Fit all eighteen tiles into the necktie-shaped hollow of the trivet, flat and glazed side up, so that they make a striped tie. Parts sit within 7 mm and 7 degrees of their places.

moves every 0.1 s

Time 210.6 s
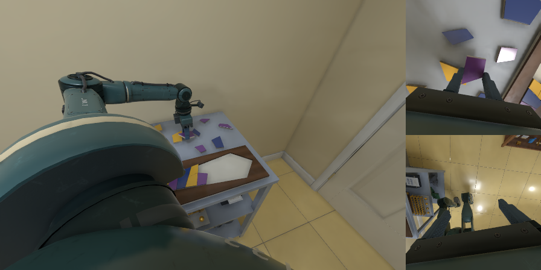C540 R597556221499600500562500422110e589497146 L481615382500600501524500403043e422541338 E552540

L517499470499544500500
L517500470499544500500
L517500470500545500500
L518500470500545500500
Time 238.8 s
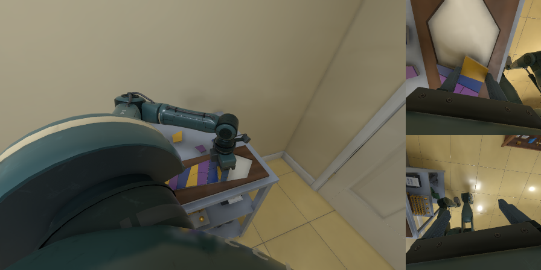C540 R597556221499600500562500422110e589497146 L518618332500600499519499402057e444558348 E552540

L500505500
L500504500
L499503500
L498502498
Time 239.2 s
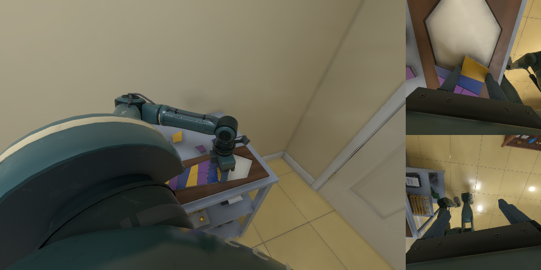C540 R597556221499600500562500422110e589497146 L518620332500600499519499402057e444559348 E552540

hold
hold
L500500500500499500500
hold
hold
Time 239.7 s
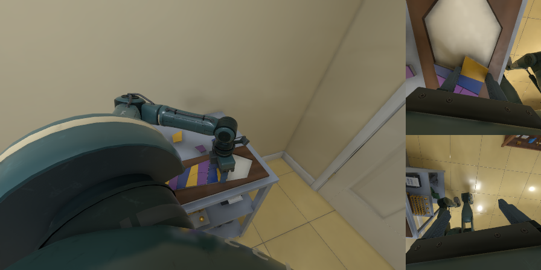C540 R597556221499600500562500422110e589497146 L517620331500600499520499402057e444559347 E552540

L500500500500500500510
L500500500500500500508
hold
hold
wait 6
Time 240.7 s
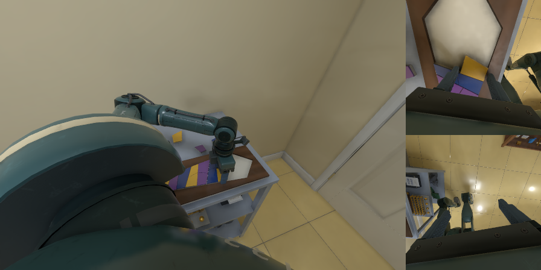C540 R597556221499600500562500422110e589497146 L517620331500600499520499402065e444559347 E552540

L500495500
L499490501
L495488505500499500500
L489488512500497500516
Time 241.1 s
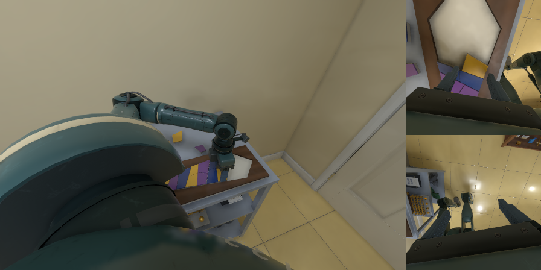C540 R597556221499600500562500422110e589497146 L517618332500600499520499402065e443557347 E552540

L480491525500494500500
L470495537500491500500
L463499545500489500500
L458500550501487500500
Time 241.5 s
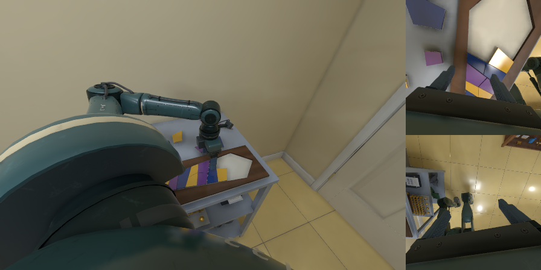C540 R597556221499600500562500422110e589497146 L504614347501600499532499405081e430548343 E552540

L456500552501486500500
L456500553500487500500
L456500553500487500500
L457501552500487500500
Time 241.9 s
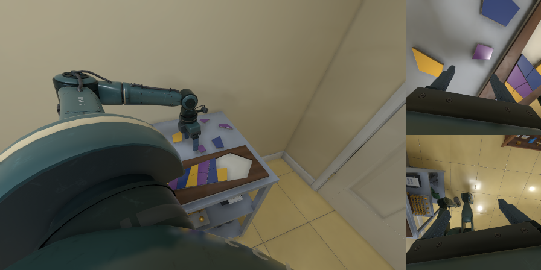C540 R597556221499600500562500422110e589497146 L485614371501600500551499414081e420539337 E552540

L461505547501488500500
L467509540501489501500
L477512527500493501500
L486513516500496500500
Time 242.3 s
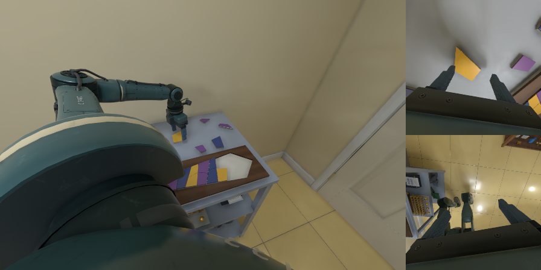C540 R597556221499600500562500422110e589497146 L470618388501600500564499423081e421539337 E552540

L494508507
L499503502
hold
hold
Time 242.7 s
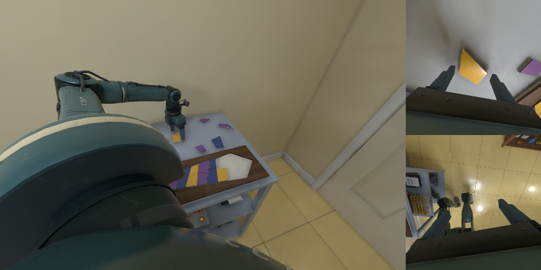C540 R597556221499600500562500422110e589497146 L469620390501600500565499424081e421540337 E552540

hold
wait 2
L501504500
L501508499
L500510499
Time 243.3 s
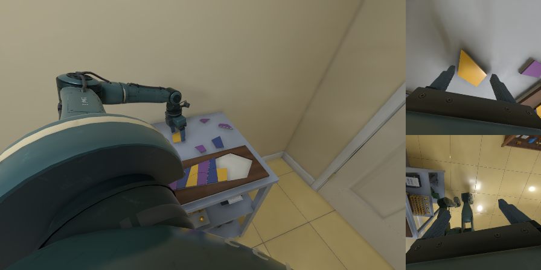C540 R597556221499600500562500422110e589497146 L469622390501600500565499424081e421540338 E552540

L500508500
L500505500
L500502500
hold
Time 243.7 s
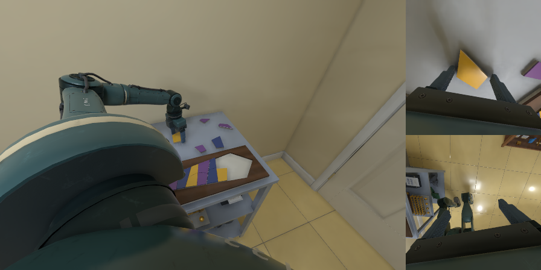C540 R597556221499600500562500422110e589497146 L469624390501600500565499424081e422541338 E552540

L500500500500500500476
hold
hold
hold
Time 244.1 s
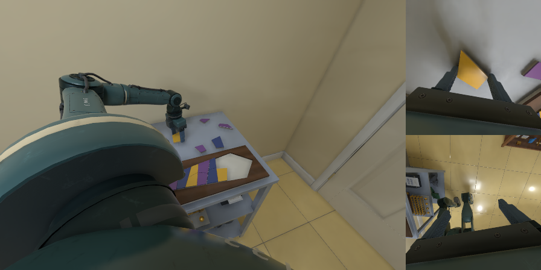C540 R597556221499600500562500422110e589497146 L469624390501600500565499424068e422541338 E552540

hold
hold
L500494500
L501488500
L505481496
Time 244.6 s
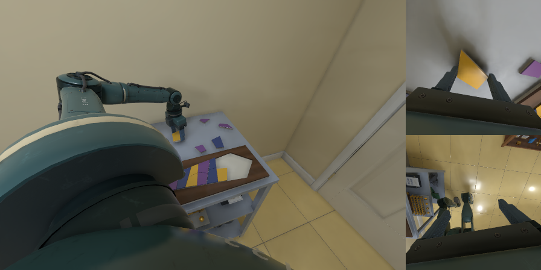C540 R597556221499600500562500422110e589497146 L469621390501600500565499424068e421540338 E552540

L512478491500501500500
L523483483500503500500
L533491475500505501500
L542496467500506500500
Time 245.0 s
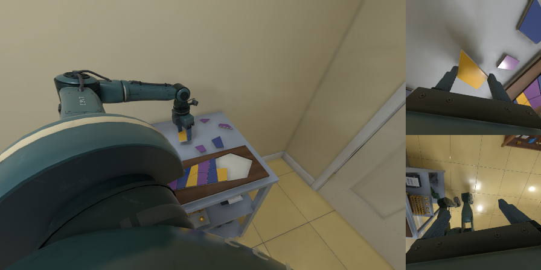C540 R597556221499600500562500422110e589497146 L478615383500600500562500422068e421540337 E552540

L548499463500507500500
L549500462500507500500
L550500462500507500500
L549500462499507500500e529521515
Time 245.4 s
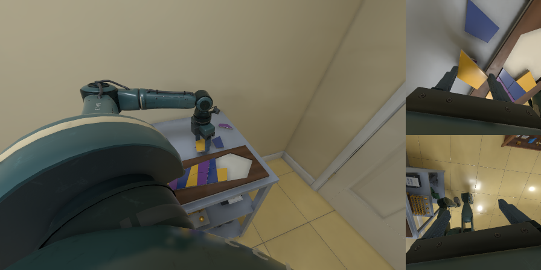C540 R597556221499600500562500422110e589497146 L503614364500600500552500415068e429548342 E552540

L549501463499507499500e534518515
L544503467500506499500e534520512
L537505471500505500500e532520509
L526507479500504500500e524513506
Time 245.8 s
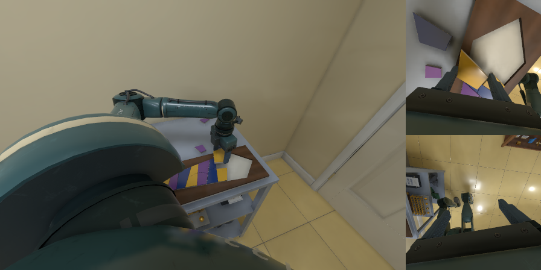C540 R597556221499600500562500422110e589497146 L521616350500600500544500410068e444557348 E552540

L516506488
L507504495
hold
L500500500
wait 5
L499501500
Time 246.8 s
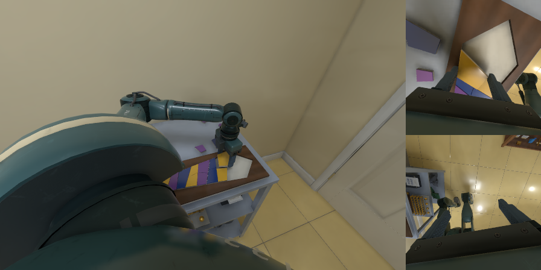C540 R597556221499600500562500422110e589497146 L524617348501600500544500410068e448559349 E552540

L499503500
L500504499500501500500
L500505500
L500505500
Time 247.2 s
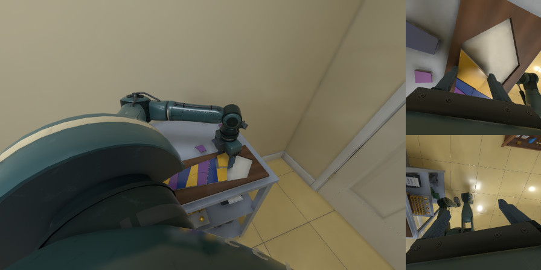C540 R597556221499600500562500422110e589497146 L524619347501600500543500410068e448559349 E552540

L499503500
L497501499
L495500498
L495500498
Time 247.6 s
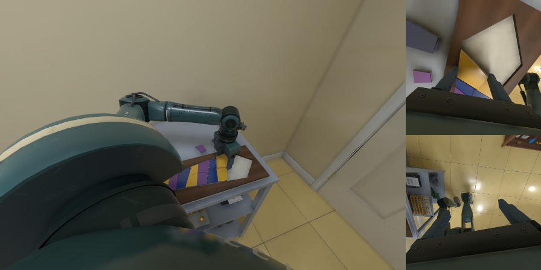C540 R597556221499600500562500422110e589497146 L522620347501600500543500410068e447559348 E552540

L497500499
hold
hold
L500500500500500500510
L500500500500500500508
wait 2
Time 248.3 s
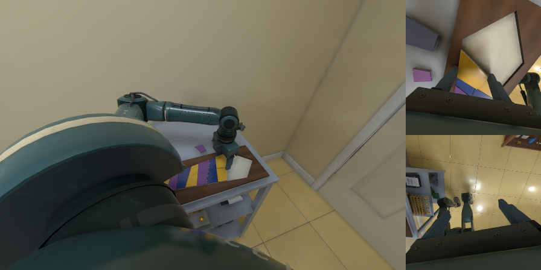C540 R597556221499600500562500422110e589497146 L522620347501600500543500410068e446559348 E552540

hold
hold
hold
hold
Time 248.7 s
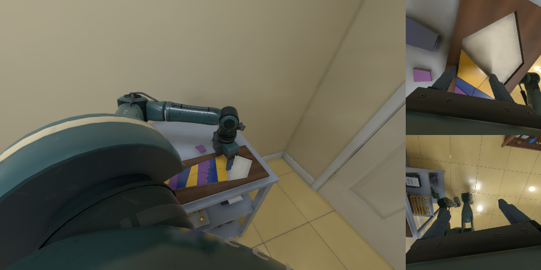C540 R597556221499600500562500422110e589497146 L522620347501600500543500410076e446559348 E552540

L500495500
L499490501
L494488505
L487489512500500500480
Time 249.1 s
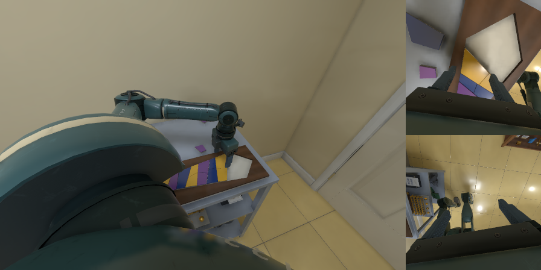C540 R597556221499600500562500422110e589497146 L520616349501600500543500410075e445557348 E552540

L475492523500501500500
L464496533500502500500
L459503537499502500500
L461509535499502500500
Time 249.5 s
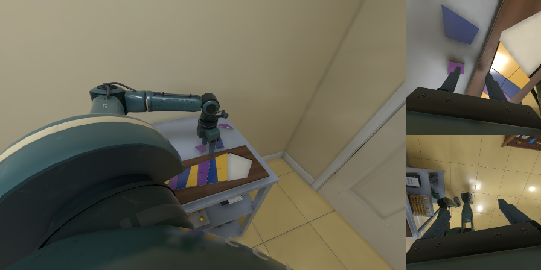C540 R597556221499600500562500422110e589497146 L504616363501600500541499409056e433550344 E552540

L471512526500502500500
L482512516
L492507508
hold
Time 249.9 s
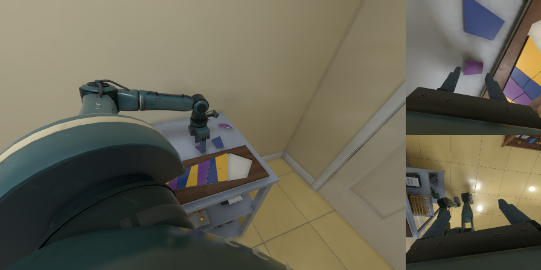C540 R597556221499600500562500422110e589497146 L497620369501600500539499408056e429547342 E552540

hold
hold
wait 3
L501505499
L501510499
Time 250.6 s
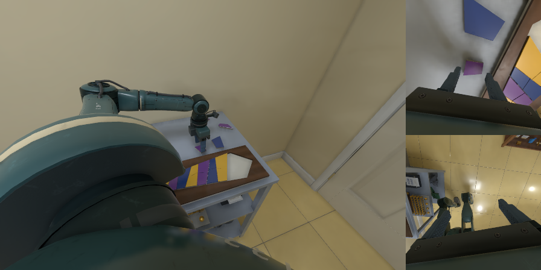C540 R597556221499600500562500422110e589497146 L498620369501600500539500408056e429548342 E552540

L500510500
L500508500
L500505500
L500502500
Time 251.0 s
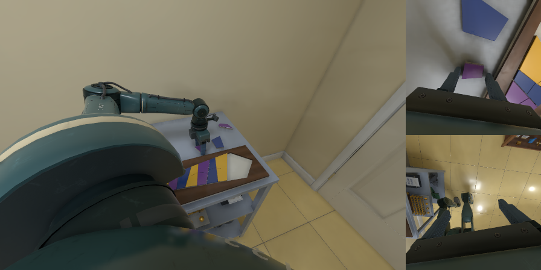C540 R597556221499600500562500422110e589497146 L498624369501600500539500408056e430549343 E552540

hold
L500500500500501500476
hold
hold
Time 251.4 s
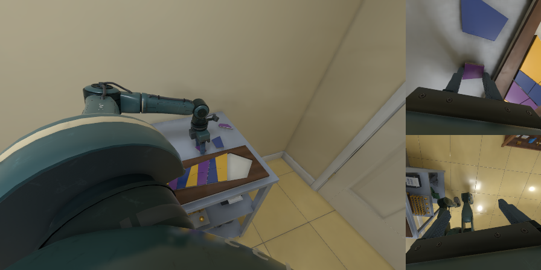C540 R597556221499600500562500422110e589497146 L498624369501600500538500408043e430549343 E552540

hold
hold
hold
L500494500
L500488499500499500500
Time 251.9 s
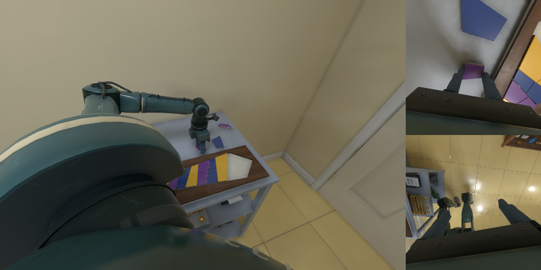C540 R597556221499600500562500422110e589497146 L498622369501600500539500408042e430549343 E552540

L504481495500496500500
L509479490500492500500
L517484480500485500500
L526491470500477500500
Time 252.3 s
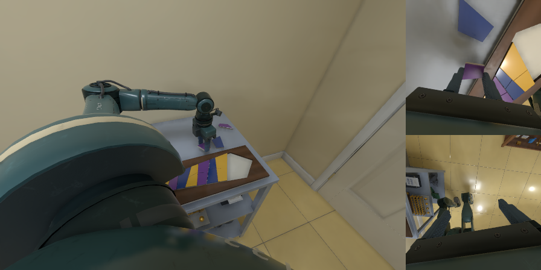C540 R597556221499600500562500422110e589497146 L503615362501600500555500416042e430548343 E552540

L532497463500472500500
L536499458500468500500
L537500456500466500500e533518511
L537501456500467500500
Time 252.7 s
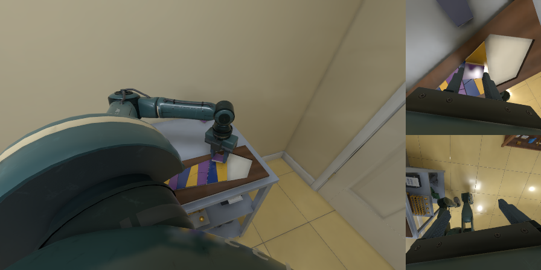C540 R597556221499600500562500422110e589497146 L519615343500600501587500451042e442556347 E552540

L533503461500470500500
L528505466499474500500
L520506476499481499500
L512507486500488499500
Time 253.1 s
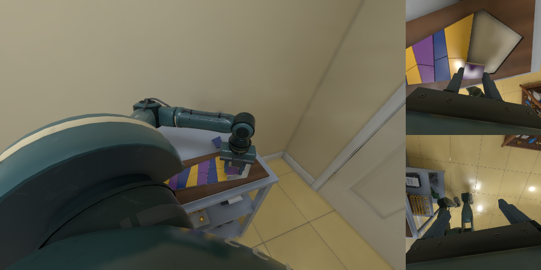C540 R597557221499600500562500422110e589497146 L530617330500600500599500483042e456564349 E552540

L505505494
hold
hold
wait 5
L499500500
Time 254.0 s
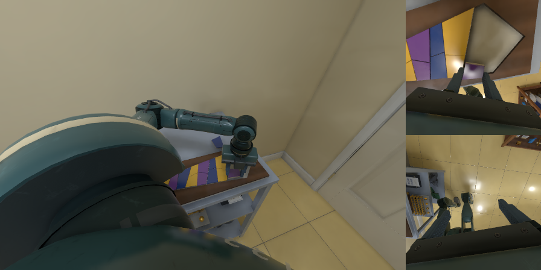C540 R597557221499600500562500422110e589497146 L531618330501600500599499486042e457565349 E552540

L499502500
L499504499
L500505500
L500504500
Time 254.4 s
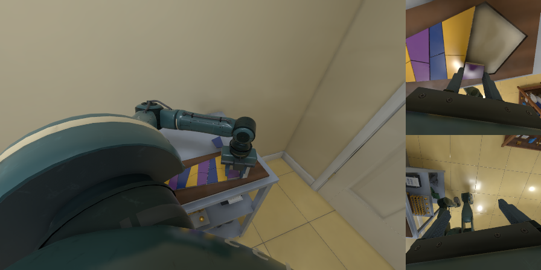C540 R597557221499600500562500422110e589497146 L530619329501600500599499486042e457566349 E552540

L500503499
L499502498
L499501498
hold
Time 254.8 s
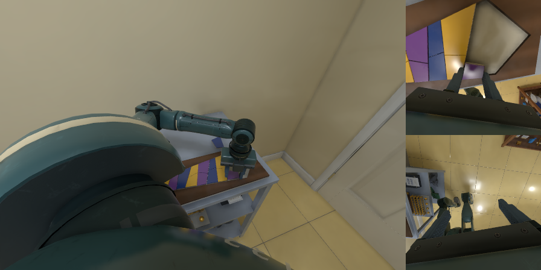C540 R597557221499600500562500422110e589497146 L530620329501600500599499486042e457566349 E552540

hold
L500500500500500500510
L500500500500500500508
hold
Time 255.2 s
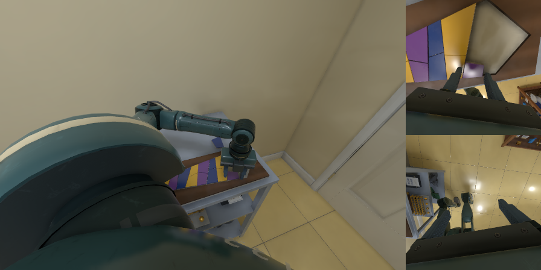C540 R597557221499600500562500422110e589497146 L530620329501600500599499486050e457566349 E552540

hold
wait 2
L500495500
L499490501500499500500
L498487507500496500500
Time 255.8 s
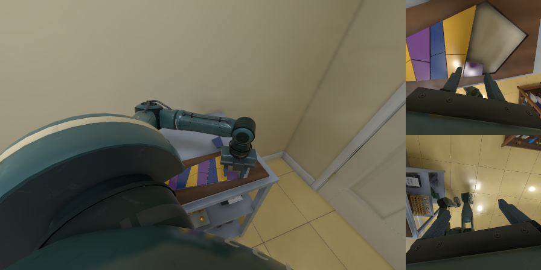C540 R597557221499600500562500422110e589497146 L530619329501600500599499486050e457565349 E552540

L495488517500491500494
L490492532500483500500
L486496547500475500500
L483499559500469500500
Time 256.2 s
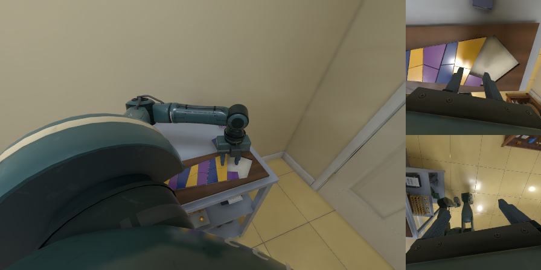C540 R597557221499600500562500422110e589497146 L527614340501600500600499506044e450561349 E552540

L481500566500465500500
L480500568500463500500e489490499
L479500569500463500500e497492501
L479500569501463500500
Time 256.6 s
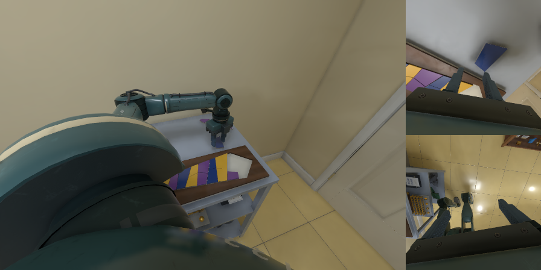C540 R597557221499600500562500422110e589497146 L517614373501600499578500563044e446557348 E552540

L480501568501464500500
L482503562501467500500
L486506552501472501500
L490508537501480501500
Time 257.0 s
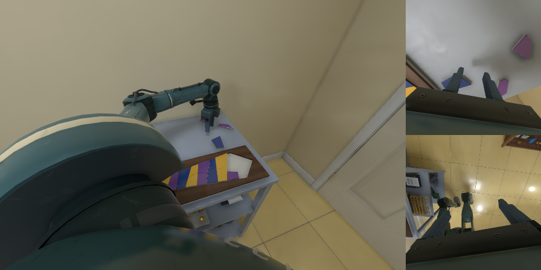C540 R597556221499600500562500422110e589497146 L509616400501600499538500593044e453559350 E552540

L494509522501488500500
L498506510501495500500
hold
hold
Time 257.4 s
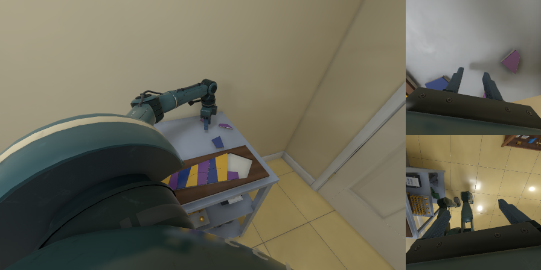C540 R597556221499600500562500422110e589497146 L507618406501600500527500596044e456560350 E552540

hold
B501499500
B509497500
B523492500
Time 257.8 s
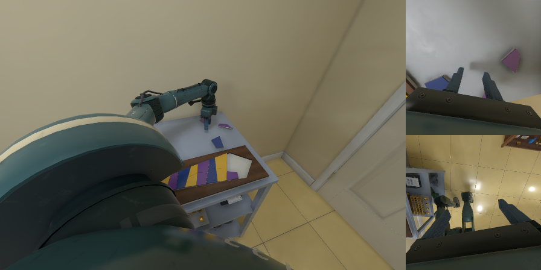C540 R598556221500600500562500422110e590497146 L508618406501600501527499596044e457560351 E552540

B537488500
B546485500
L501500500 B548484499
B542485499
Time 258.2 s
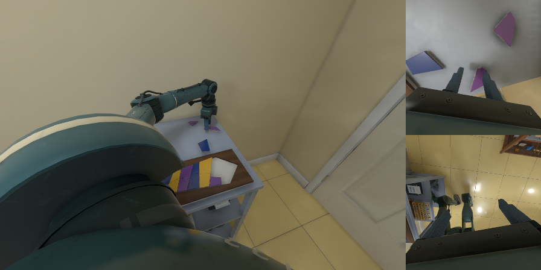C539 R597552222499600500562500422110e589493148 L507614408501600500527500596044e456556352 E552540

B531489500
B516494500
hold
hold
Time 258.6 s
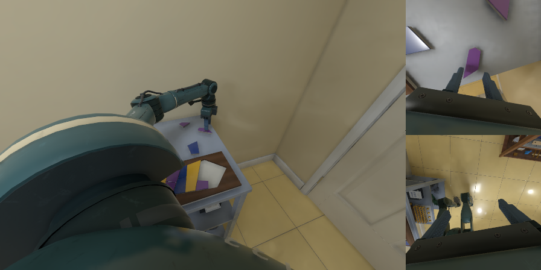C540 R596558222499600499562500422110e587498147 L505619407500600500527500596044e454561351 E552540

hold
hold
hold
hold
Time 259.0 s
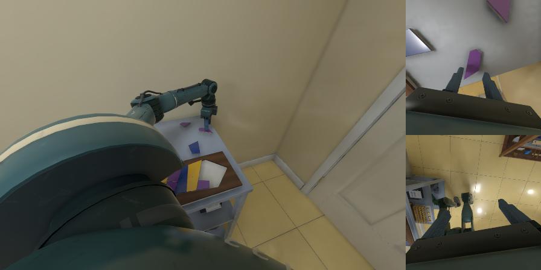C540 R596558222499600500562500422110e588498147 L506619407501600500527499596044e455561351 E552540

L498505500
L497509499
L497509499
L499508500
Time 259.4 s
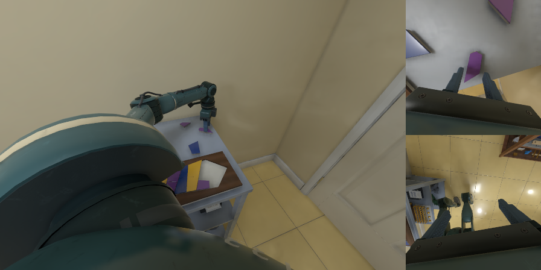C540 R596558222499600500562500422110e588498147 L505622407501600500527500596044e454562351 E552540

L500508500
L500508500
L500505500
L500502500
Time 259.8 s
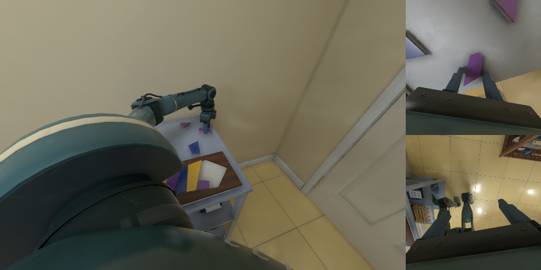C540 R596558222499600500562500422110e588498147 L505625407501600500527500596044e454563351 E552540

hold
L500500500500500499476
hold
L500500500500500500500
